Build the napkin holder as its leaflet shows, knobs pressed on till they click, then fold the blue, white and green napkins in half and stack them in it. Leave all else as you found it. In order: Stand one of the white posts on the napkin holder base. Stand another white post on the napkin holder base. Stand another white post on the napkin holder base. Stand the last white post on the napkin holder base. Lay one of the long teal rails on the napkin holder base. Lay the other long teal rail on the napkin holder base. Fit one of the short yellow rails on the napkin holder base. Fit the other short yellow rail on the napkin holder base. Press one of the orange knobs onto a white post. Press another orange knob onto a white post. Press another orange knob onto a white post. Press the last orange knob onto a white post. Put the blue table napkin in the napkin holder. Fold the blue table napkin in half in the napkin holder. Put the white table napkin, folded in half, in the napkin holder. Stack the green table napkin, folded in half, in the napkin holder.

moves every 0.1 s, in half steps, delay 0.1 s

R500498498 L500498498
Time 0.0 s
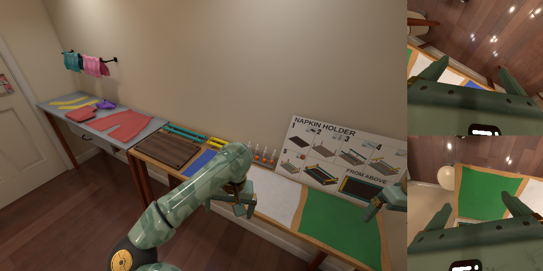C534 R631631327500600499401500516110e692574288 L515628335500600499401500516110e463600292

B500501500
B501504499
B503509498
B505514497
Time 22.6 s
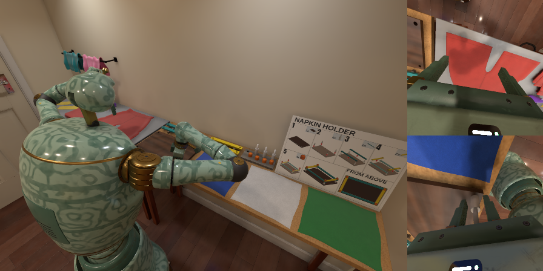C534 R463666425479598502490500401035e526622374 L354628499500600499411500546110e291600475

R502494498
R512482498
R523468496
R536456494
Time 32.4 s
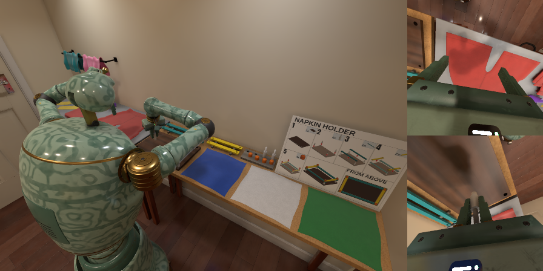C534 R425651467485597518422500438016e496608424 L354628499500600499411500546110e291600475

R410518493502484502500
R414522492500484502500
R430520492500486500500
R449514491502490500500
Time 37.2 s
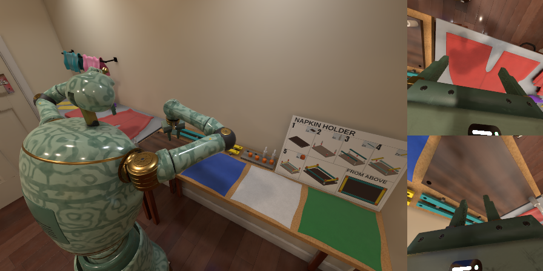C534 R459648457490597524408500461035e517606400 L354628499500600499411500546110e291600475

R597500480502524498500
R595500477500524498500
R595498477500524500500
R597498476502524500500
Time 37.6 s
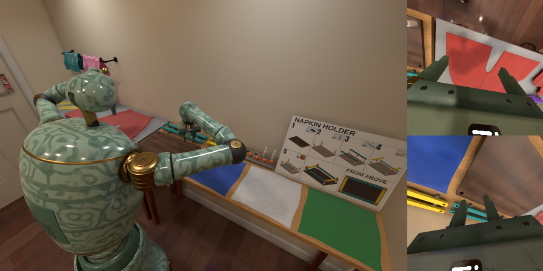C534 R480648452495596527402501479035e525608383 L354628499500600499411500546110e291600475

R597500476502522500500
R597500476500522498500
R597498476500524498500
R597498478502524500500
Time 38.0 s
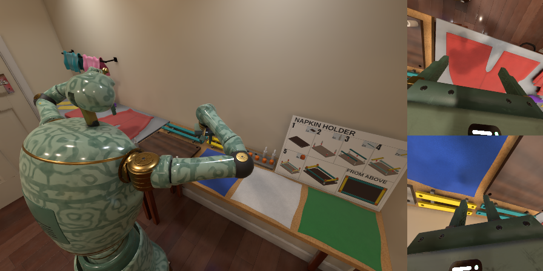C534 R502648447500596528400501496035e528609367 L354628499500600499411500546110e291600475

R597498478502524500500
R597498478502524498500
R597498478502524498500
R597500480500524500500
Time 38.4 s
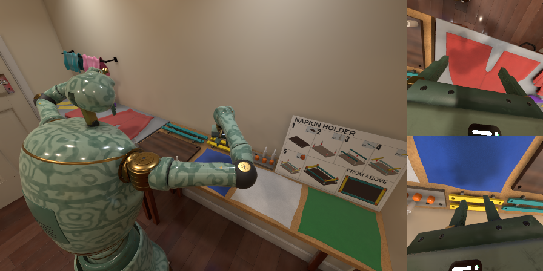C534 R524648442505596529401500515035e528610357 L354628499500600499411500546110e291600475

R596500482500524500500
R596498486502522498500
R595498488502522498500
R595500490502522498500
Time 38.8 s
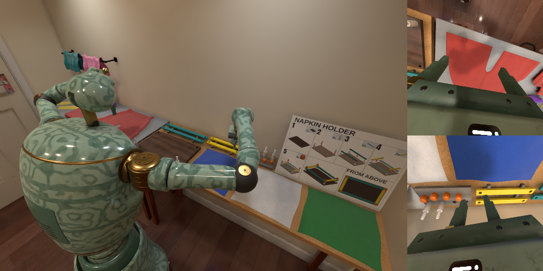C534 R545648439509595529405500532035e528611353 L354628499500600499411500546110e291600475

R596504494502522498500
R596510498500520498500
R591516501500516498500
R575516502500514498500
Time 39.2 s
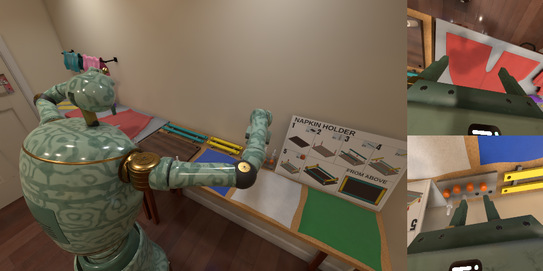C534 R567650437514595527411500546035e528611358 L354628499500600499411500546110e291600475

R552512503500510498500
R526504502
hold
hold
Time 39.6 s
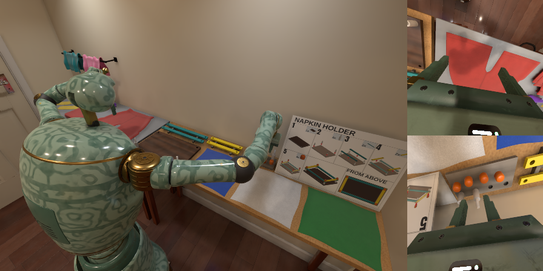C534 R577652437515595526414500551035e528612364 L354628499500600499411500546110e291600475

hold
hold
hold
R501506504
R506516511
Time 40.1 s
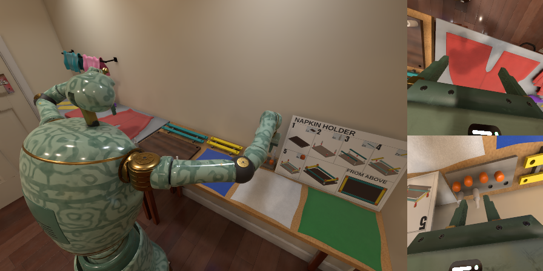C534 R577652438516595526414500551035e528612364 L354628499500600499411500546110e291600475

R509528518
R511538520500500500497
R511542518
R510540516
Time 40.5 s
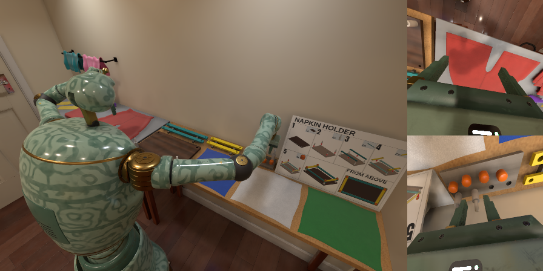C534 R578657441516595526414500551035e527614369 L354628499500600499411500546110e291600475

R508532512
R505524509
R501512504
hold
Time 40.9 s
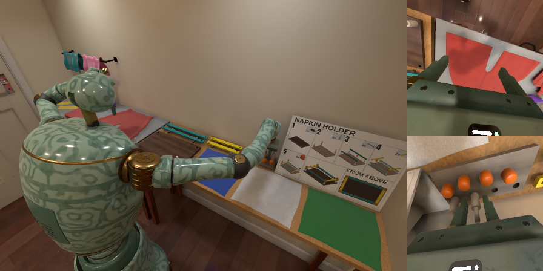C534 R580666444515595526414500551032e526617373 L354628499500600499411500546110e291600475

hold
R500498498500502500467
hold
hold
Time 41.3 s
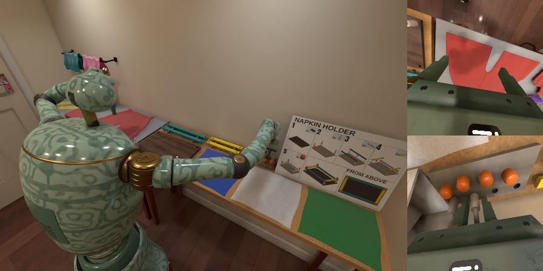C534 R580666444516595526414500551027e526617374 L354628499500600499411500546110e291600475

hold
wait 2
R498478500
R496454497e501476494
R485434491
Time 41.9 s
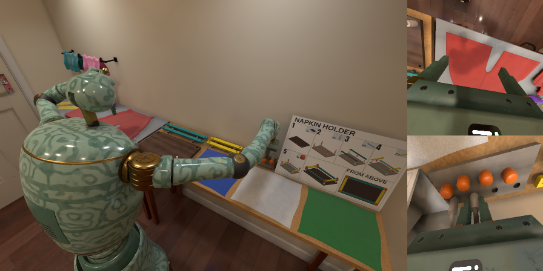C534 R580665444516595526414500552016e526617374 L354628499500600499411500546110e291600475

R468426486500498500500
R445446487500494500500
R422472491500490500500
R403488496500490502500
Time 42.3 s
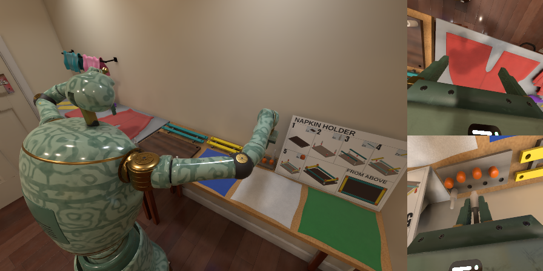C534 R573651442516595527413501550016e528611367 L354628499500600499411500546110e291600475

R392492502499490504500
R394496513500488502500
R401498524500486502500
R406500531500484502500
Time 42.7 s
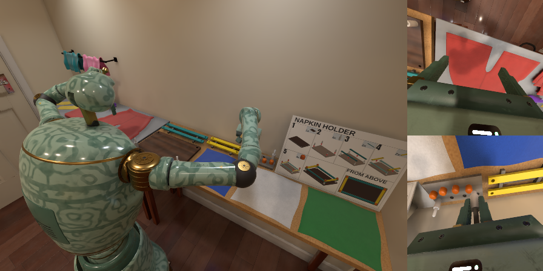C534 R552649443514595528410501543016e528611359 L354628499500600499411500546110e291600475

R409500533498482502500
R409500533500480502500e499494528
R409500535500480500500
R409500537500482500500
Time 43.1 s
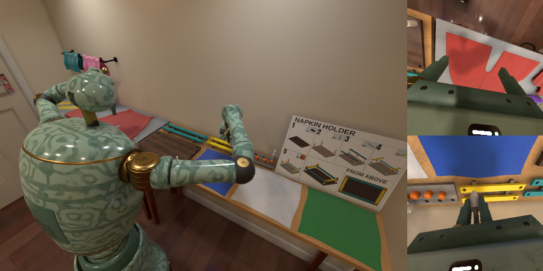C534 R531649450510595529405500531016e528611363 L354628499500600499411500546110e291600475

R408502539500482502500
R410500540500482502500
R411498538500482500500
R410500540500482500500
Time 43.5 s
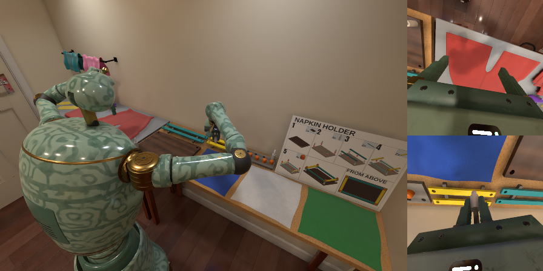C534 R511650459505595530402500517016e527611374 L354628499500600499411500546110e291600475

R408500541502482500500
R408500541502482500500
R410500542500482500500
R412500542500482500500
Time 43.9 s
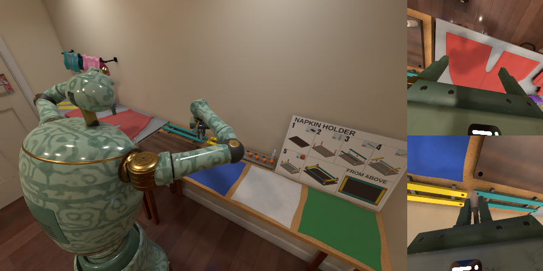C534 R491650468502595531400500504016e523610388 L354628499500600499411500546110e291600475

R410502544500482500500
R410502544502484502500
R410500544502482502500
R413500544502482500500
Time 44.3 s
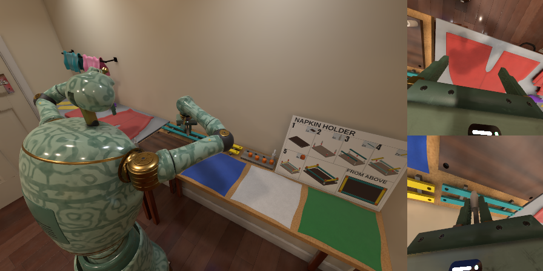C534 R471650478497595530400500491016e515610404 L354628499500600499411500546110e291600475

R413502546502482500500
R413502546502482500500
R415502545502484500500
R415502545502484500500
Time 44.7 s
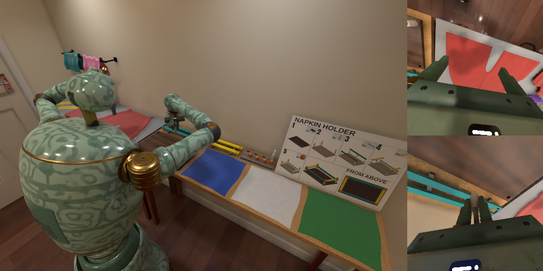C534 R452651489493595530403500476016e502610418 L354628499500600499411500546110e291600475

R417506545500484500500
R417514545500484500500
R422520544502486500500
R437520536504490501500
